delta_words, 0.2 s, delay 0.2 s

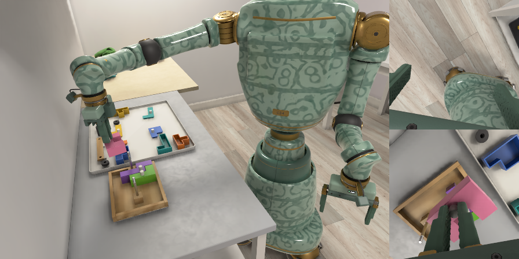R -302 433 724, 2 100 1, 10 -1 100, 11. L 401 664 583, 0 100 0, -89 0 45, 110. Base. Camera 1373, -4 51 86, 100 7 0

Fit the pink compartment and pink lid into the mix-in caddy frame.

R left 1 near 18 cw 8 tipleft 1 close 11 L right 0 B500500500
